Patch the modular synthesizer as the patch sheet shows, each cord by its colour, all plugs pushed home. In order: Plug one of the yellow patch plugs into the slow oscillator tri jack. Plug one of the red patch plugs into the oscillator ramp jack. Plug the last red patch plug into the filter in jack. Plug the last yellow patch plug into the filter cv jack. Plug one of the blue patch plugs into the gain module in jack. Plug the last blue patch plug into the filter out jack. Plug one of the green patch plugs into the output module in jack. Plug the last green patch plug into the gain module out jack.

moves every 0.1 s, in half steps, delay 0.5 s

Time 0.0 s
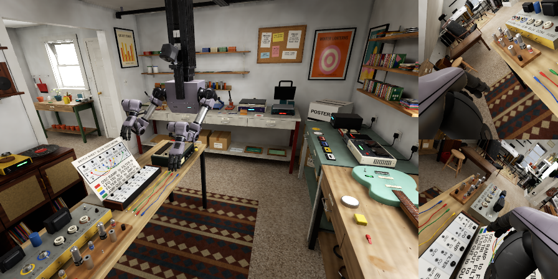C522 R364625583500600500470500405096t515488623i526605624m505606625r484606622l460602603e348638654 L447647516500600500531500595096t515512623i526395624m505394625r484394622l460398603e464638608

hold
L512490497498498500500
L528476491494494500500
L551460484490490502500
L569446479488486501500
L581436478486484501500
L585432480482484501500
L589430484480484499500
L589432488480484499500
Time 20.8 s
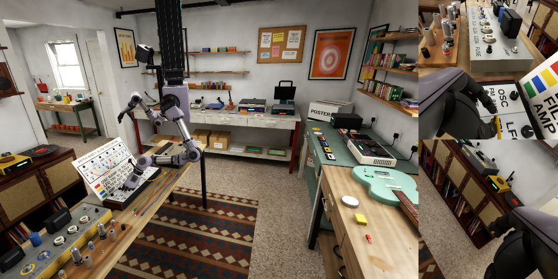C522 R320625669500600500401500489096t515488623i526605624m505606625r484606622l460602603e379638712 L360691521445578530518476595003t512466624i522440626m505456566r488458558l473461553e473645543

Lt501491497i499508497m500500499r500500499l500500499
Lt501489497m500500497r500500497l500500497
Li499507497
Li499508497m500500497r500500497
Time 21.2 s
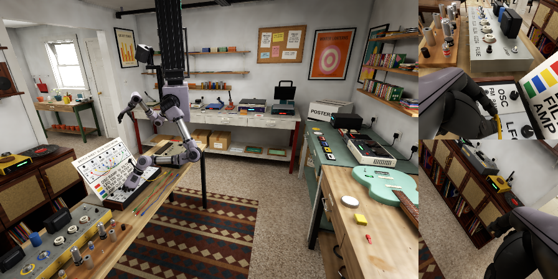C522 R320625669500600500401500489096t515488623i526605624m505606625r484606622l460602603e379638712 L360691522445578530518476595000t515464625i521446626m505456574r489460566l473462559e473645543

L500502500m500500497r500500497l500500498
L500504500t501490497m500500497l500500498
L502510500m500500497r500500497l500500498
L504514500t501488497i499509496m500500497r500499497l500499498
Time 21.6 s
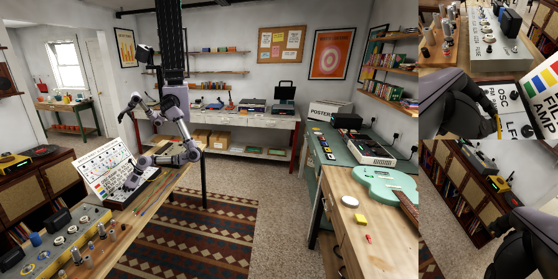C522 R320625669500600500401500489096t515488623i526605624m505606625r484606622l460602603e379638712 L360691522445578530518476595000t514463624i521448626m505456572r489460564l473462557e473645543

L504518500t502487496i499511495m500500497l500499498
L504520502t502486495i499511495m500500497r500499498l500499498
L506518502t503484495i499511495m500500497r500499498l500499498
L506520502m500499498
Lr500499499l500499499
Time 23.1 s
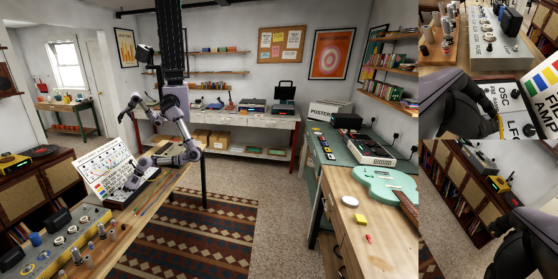C522 R320625669500600500401500489096t515488623i526605624m505606625r484606622l460602603e379638712 L361693521444577530519476595000t514464625i521450625m505455563r488457556l472460551e473645544

Li500501500m500500501
hold
hold
L520494491t500501500i500499500
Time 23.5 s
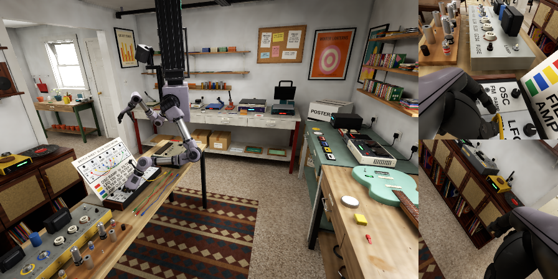C522 R320625669500600500401500489096t515488623i526605624m505606625r484606622l460602603e379638712 L361693521445578530518476595005t515468624i522439625m505457572r489461564l473462558e473646544

L543486480
L559478471
L563472469498500500500
L566468463490506500500
L558470461480512497500
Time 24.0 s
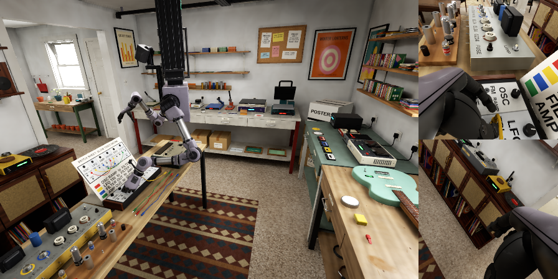C522 R320625669500600500401500489096t515488623i526605624m505606625r484606622l460602603e379638712 L361693521445578530518476595007t515469624i522438625m505456574r489460566l473463559e473646544

L534484465470520495500
L509498470462528494500
L503504472456530492500
L505502470454528490500
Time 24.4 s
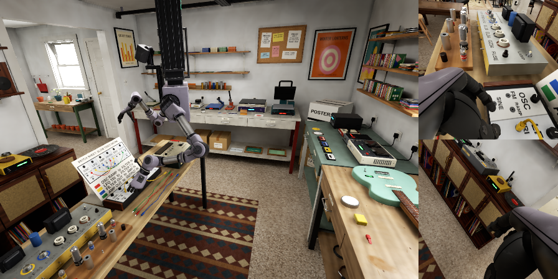C522 R320625669500600500401500489096t515488623i526605624m505606625r484606622l460602603e379638712 L374688515445578528518478596009t515470625i522437626m505456574r489460566l473463559e484630528

L505502474454528490500
L505504476456528490500
L505504476456528488500
L507504476455528486500
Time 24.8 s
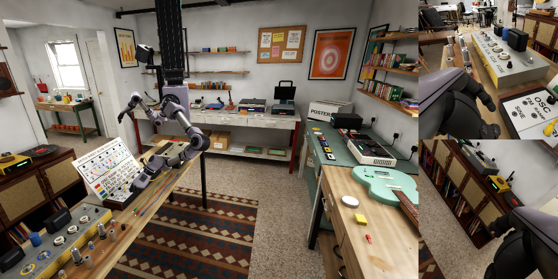C522 R320625669500600500401500489096t515488623i526605624m505606625r484606622l460602603e379638712 L381685507452586517535501594009t515470625i522437626m505456574r489460566l473463559e485610510

L507504480457526486500
L507506482457526486500
L507506482457528484500
L509506482457528484500
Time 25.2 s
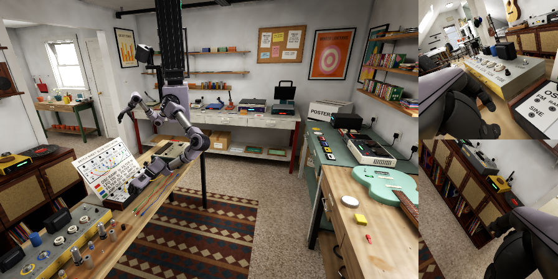C522 R320625669500600500401500489096t515488623i526605624m505606625r484606622l460602603e379638712 L382686500461592495555527579009t515470625i522437626m505456574r489460566l473463559e485611510

L509508484459526484500
L511508486459526482500
L511508488457526482500
L511510486457526482500
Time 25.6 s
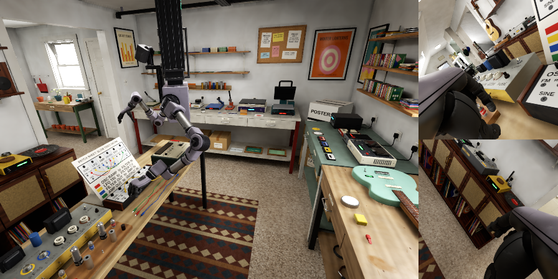C522 R320625669500600500401500489096t515488623i526605624m505606625r484606622l460602603e379638712 L384687495468590471573543553009t515470625i522437626m505456574r489460566l473463559e485611511

L510510490459526482500
L510514490461526482500
L510536492469520487500
L508558494478512491500
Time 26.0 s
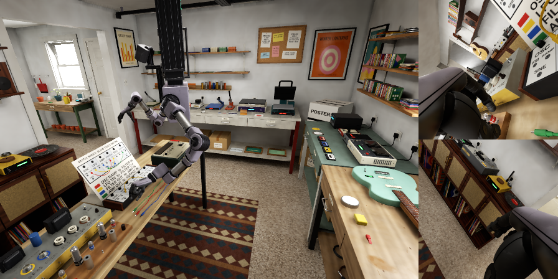C522 R320625669500600500401500489096t515488623i526605624m505606625r484606622l460602603e379638712 L386688491471581448587545521009t515470625i522437626m505456574r489460566l473463559e485611510

L504560500
L500544500500502498500
L500524500
hold
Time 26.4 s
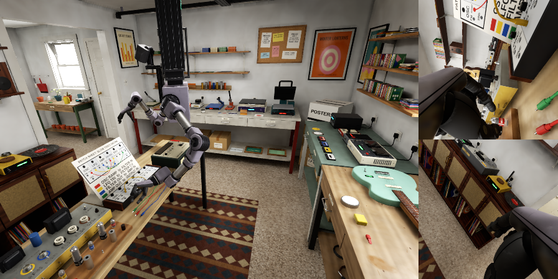C522 R320625669500600500401500489096t515488623i526605624m505606625r484606622l460602603e379638712 L389691488469565431593534491009t515470625i522437626m505456574r489460566l473463559e485611510

hold
hold
hold
hold
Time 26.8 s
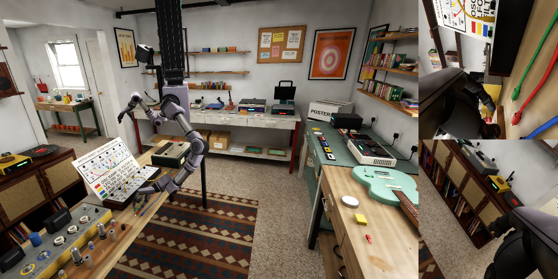C522 R320625669500600500401500489096t515488623i526605624m505606625r484606622l460602603e379638712 L389702487468561427594531485009t515470625i522437626m505456574r489460566l473463559e484621517

L496518498498494500500
L490534498498490500500
L492538502500492500500
L498530500
L500516500
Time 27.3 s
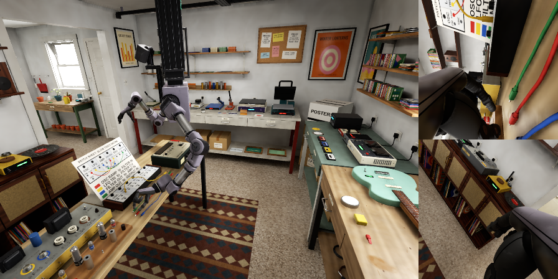C522 R320625669500600500401500489096t515488623i526605624m505606625r484606622l460602603e379638712 L390702487469562428594531485009t515470625i522437626m505456574r489460566l473463559e484622518

hold
Lt504502500
Lt505502501
Lt504500501i500502500
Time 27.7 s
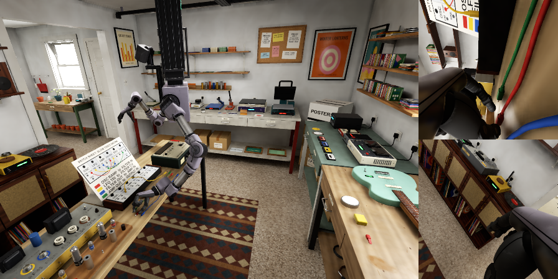C522 R320625669500600500401500489096t515488623i526605624m505606625r484606622l460602603e379638712 L388709487472561426595531490009t514470624i522437626m505456574r489460566l473463559e482628523

Lt504497501i500505500
Lt503496500
Lt503495500i499505500
Lt503495500i499505500
Lt503496500i499505500
Lt503496500i499506500
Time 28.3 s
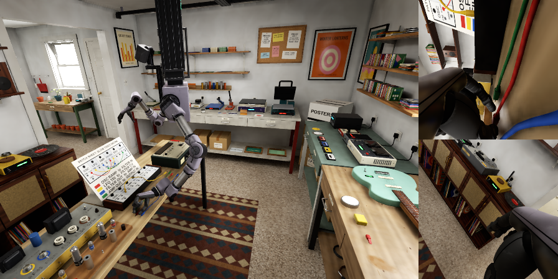C522 R320625669500600500401500489096t515488623i526605624m505606625r484606622l460602603e379638712 L388709487472561426595530490007t512469624i522437626m505456574r489460566l473463559e481630524

Lt503498500i500504499
Lt503493498i499507497m500500498r500499498l500500498
Li499507496m500500497r500500497
Lt503490497i499510496m500500497r500500497l500500497
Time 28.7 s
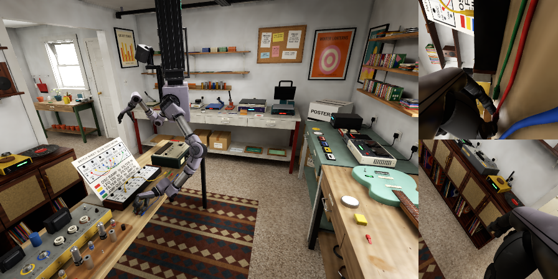C522 R320625669500600500401500489096t515488623i526605624m505606625r484606622l460602603e379638712 L388710487473561426595530490000t512465624i521443626m505456574r489460566l473463559e481630524

Lt503491498m500500497r500500497
Li499510497m500500497r500500497l500500498
Lm500500497r500500497l500500498
hold
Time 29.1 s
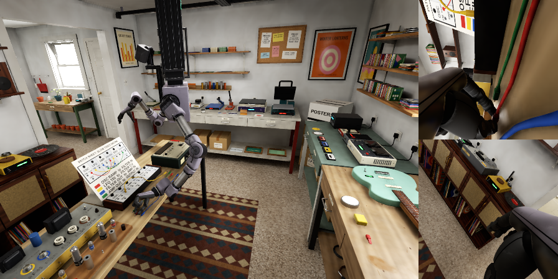C522 R320625669500600500401500489096t515488623i526605624m505606625r484606622l460602603e379638712 L388709487472561426595531490000t512464624i521445626m505456574r489460566l473463559e481630524

L500500500t502492498m500500497r500499498l500499498
L498486502502500502500
L492470508502500506500
L477462519503500514500t502494498i499507497m500499499r500499499l500499499
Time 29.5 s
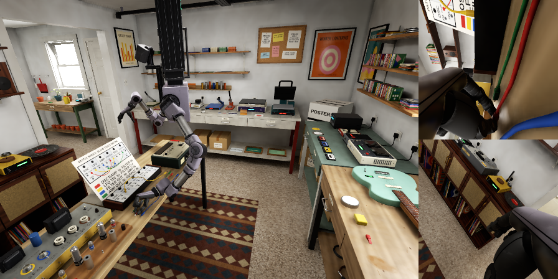C522 R320625669500600500401500489096t515488623i526605624m505606625r484606622l460602603e379638712 L388710487472561426595531490000t513463624i521445626m505456570r489460562l473463556e481630524

L463464532507500522500i500506498m500499500r500499500l500499500
L452466542509500526500m500500501r500500501
L450464544509500526500m500501502l500500501
L454466540509500526500
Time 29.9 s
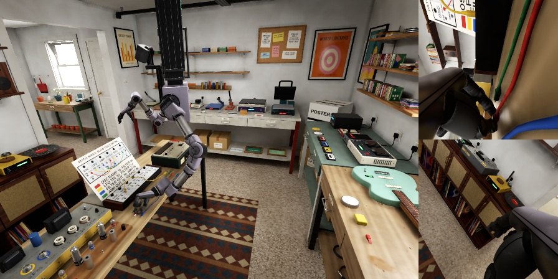C522 R320625669500600500401500489096t515488623i526605624m505606625r484606622l460602603e379638712 L388708488472561426594532490000t512463625i521446626m505456566r488459559l473462554e481629524

L454470538507500526500
L463488528505500518500
L475504517504500510500
L488506507
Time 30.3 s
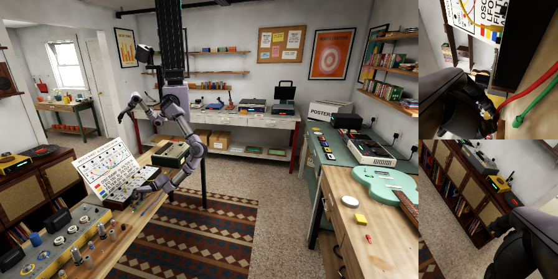C522 R320625669500600500401500489096t515488623i526605624m505606625r484606622l460602603e379638712 L380700494463560429589545492000t512463624i521445626m505456566r488458559l473461553e482630525

hold
L500500500500502500500
hold
hold
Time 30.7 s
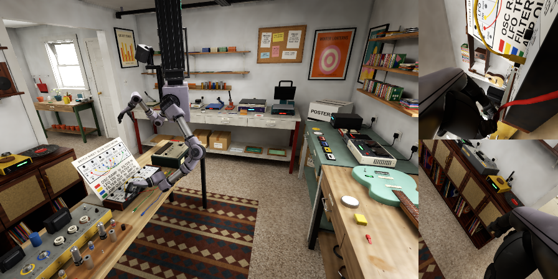C522 R320625669500600500401500489096t515488623i526605624m505606625r484606622l460602603e379638712 L370695502453556432579561495000t512463624i521445626m505457567r488459560l473461554e479636531

L498510502
L494516504
L494514504
L496510502
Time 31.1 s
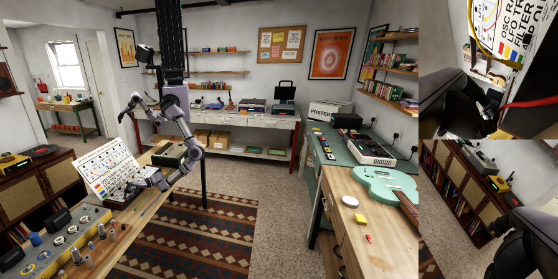C522 R320625669500600500401500489096t515488623i526605624m505606625r484606622l460602603e379638712 L369695503452556432578562495000t512463624i521445626m505457567r488459560l473461554e477638532

L498508500502500500500t503496500m500500501r500500501l500500501
L500506500t504497500
Lr500500501
Li500506498m500500501r500500501l500501501
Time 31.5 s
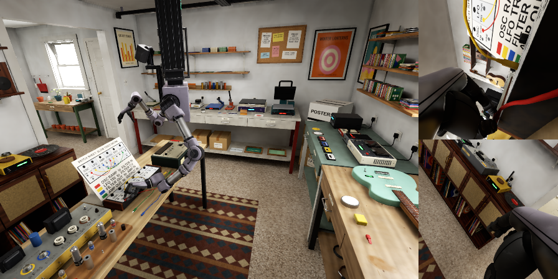C522 R320625669500600500401500489096t515488623i526605624m505606625r484606622l460602603e379638712 L368697503452556432578562495000t512463624i521445626m505457567r488459560l473461554e476639533

L500502500t505495499i499508497
L504488498506498500500t506489496i499515494
L508474498514494503500t506481493i498522490m500500498r500500499l500499499
L504468500528486505500t505480492m500500497r500499497l500500498
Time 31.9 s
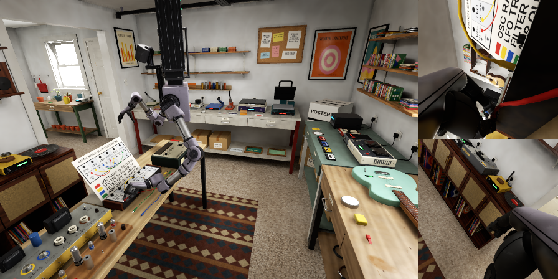C522 R320625669500600500401500489096t515488623i526605624m505606625r484606622l460602603e379638712 L367698504451556433578563495000t510462624i521445626m505457568r488459560l473461555e476639534

L496472502540478508500t504486495i499514494m500500497l500499498
L492476504546476508500t506484494i499515493m500500497r500499497l500499498
L492478504548476508500t507482494i499518492r500499497l500499498
L494480504548476508500t507480493i498520491m500499498l500499498
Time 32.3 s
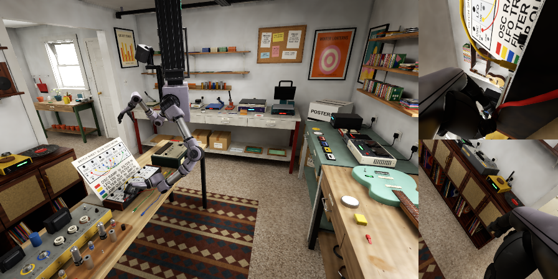C522 R320625669500600500401500489096t515488623i526605624m505606625r484606622l460602603e379638712 L368697504452557433578563497000t512463624i521445626m505457569r488459561l473462556e477639533

L494482506546476508500t507478491i498522489
L492484504546474508500t508477491i498523488m500499499
L492488504548474508500t508479492i498521490m500499499l500500499
L494490504548476510500t509477491i498522489
